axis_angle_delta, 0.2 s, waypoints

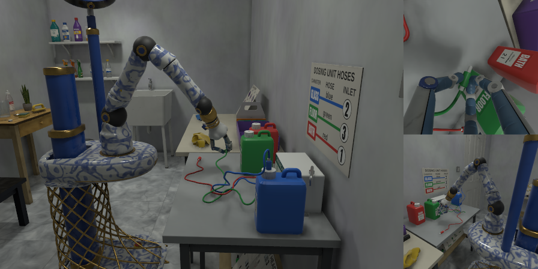R 567 35 106, 41 32 -85, 87 13 47, 6, tips 0 -24 144, 5 1 147, -4 2 147. Base. Camera 531 -1224 529, -6 96 -27, 100 6 -2

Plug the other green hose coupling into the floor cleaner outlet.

position: 0.3 0.1 2.5; rotation: -0.76 -0.56 0.33 9.0; gripper: 2.9; thumb: 0.0 2.4 -1.2; index: -3.4 -1.8 -3.3; middle: 3.3 -2.0 -3.3
base: 0.0 0.0 0.0
